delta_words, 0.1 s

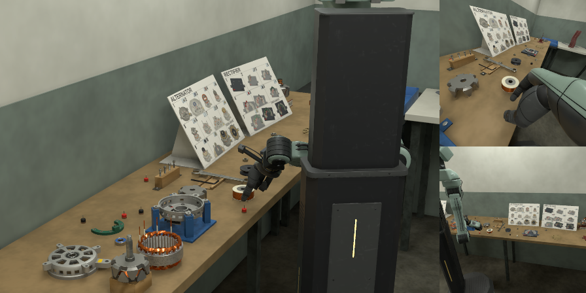R 90 818 1983, -42 90 14, 26 -2 96, 14, tips 19 32 149, 20 79 150, 8 52 90, -13 48 80. Base. Camera 884, 0 32 95, 100 0 0

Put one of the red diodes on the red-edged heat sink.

R right 8 down 7 near 12 tipaway 0 close 1t500500500i500500500m500500500r500500500 B500500500
